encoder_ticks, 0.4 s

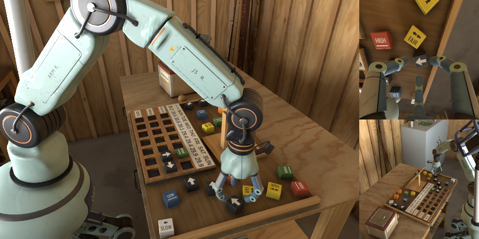R joints 28 29 94 7 48 78, 444 -248 72, 0 0 -100, -36 -93 0, 51, tips 0 -34 147, 29 17 147, -29 17 147. Torso joints 211. Base. Camera 200 -645 586, 21 82 -53, 96 -27 -4
2371,2375,3121,2125,2597,2941,51,0,-34,147,29,17,147,-29,17,147,211,0,0,2048

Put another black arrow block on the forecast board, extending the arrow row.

2370,2380,3122,2125,2588,2944,52,0,-34,147,29,17,147,-29,17,147,211,0,0,2048
